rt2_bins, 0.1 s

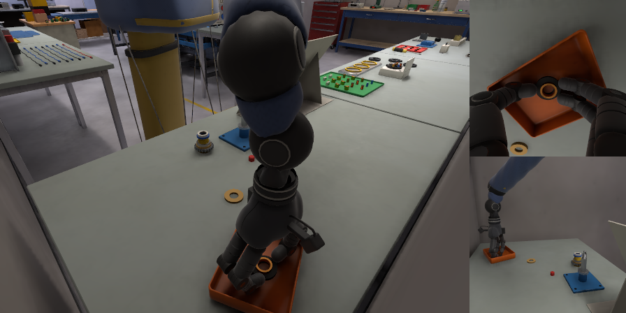R 720 -867 8, 0 0 -100, -54 -84 0, 35, tips 0 -30 158, 15 27 160, -15 28 160. Base. Camera 772 -1141 425, -31 77 -55, 93 38 0

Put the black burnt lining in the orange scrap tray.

0 128 128 128 128 128 128 199 128 126 129 128 130 129 128 130 129 128 128 128
